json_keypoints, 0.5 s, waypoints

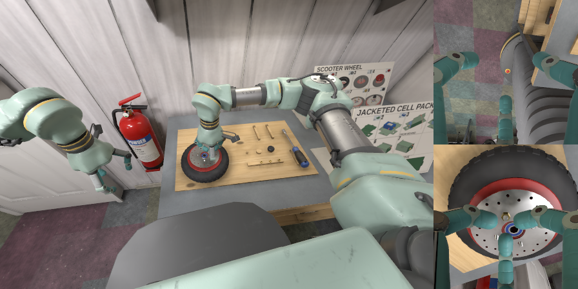R 461 -75 89, 0 0 -100, -43 90 0, 21, tips 0 -19 132, 16 9 132, -16 9 132. L 393 241 149, 1 0 -100, 54 -84 0, 70, tips 0 43 147, 37 -21 147, -37 -21 147. Base. Head -13 49. Camera 102 -16 564, 63 -14 -76, -22 -98 0
{"right": {"points": [461.1, -74.1, 209.5, 470.0, -93.2, 89.6, 452.5, -56.0, 89.4], "thumb": [0.0, -18.8, 132.3], "index": [15.8, 9.3, 132.4], "middle": [-16.1, 9.1, 132.3]}, "left": {"points": [392.7, 241.1, 268.5, 417.5, 203.3, 148.7, 369.1, 278.7, 148.3], "thumb": [0.0, 43.1, 146.6], "index": [37.1, -21.4, 147.0], "middle": [-36.7, -21.2, 146.8]}, "base": [0.0, 0.0, 0.000], "head": [-0.220, 0.861]}

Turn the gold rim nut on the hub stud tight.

{"right": {"points": [461.5, -74.4, 195.0, 471.0, -93.6, 75.1, 452.9, -55.9, 75.0], "thumb": [0.0, -18.8, 132.2], "index": [16.4, 9.8, 132.8], "middle": [-16.3, 9.1, 132.3]}, "left": {"points": [392.6, 242.8, 268.4, 417.7, 203.5, 149.1, 369.0, 279.0, 147.8], "index": [37.4, -21.5, 147.0], "middle": [-36.9, -21.0, 146.8]}, "base": [0.0, -0.5, 0.000]}
